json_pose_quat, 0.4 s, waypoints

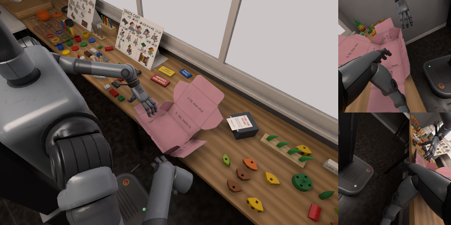R 271 -213 841, 5 -6 -100, 9 99 -6, 96, tips 17 -36 107, 32 130 106, 6 132 107, -20 131 104. L 402 183 862, -18 -4 -98, -24 97 1, 96, tips 17 36 107, 32 -130 106, 6 -131 107, -21 -131 104. Base. Camera 95 -462 1710, 39 48 -79, 78 -63 0
{"right": {"position": [0.271, -0.213, 0.841], "rotation": [0.028, 0.042, 0.998, -0.029], "gripper": 0.096, "thumb": [0.017, -0.036, 0.107], "index": [0.032, 0.130, 0.106], "middle": [0.006, 0.132, 0.107], "ring": [-0.020, 0.131, 0.104]}, "left": {"position": [0.402, 0.183, 0.862], "rotation": [0.093, 0.123, -0.988, 0.006], "gripper": 0.096, "thumb": [0.017, 0.036, 0.107], "index": [0.032, -0.130, 0.106], "middle": [0.006, -0.131, 0.107], "ring": [-0.021, -0.131, 0.104]}, "base": [0.000, 0.000, 0.000]}

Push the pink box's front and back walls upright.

{"right": {"position": [0.267, -0.121, 0.835], "rotation": [0.040, 0.060, 0.997, -0.027], "thumb": [0.017, -0.037, 0.106], "ring": [-0.021, 0.131, 0.103]}, "left": {"position": [0.401, 0.218, 0.872], "rotation": [0.241, 0.277, -0.929, 0.051], "thumb": [0.017, 0.037, 0.105], "middle": [0.006, -0.132, 0.107]}}
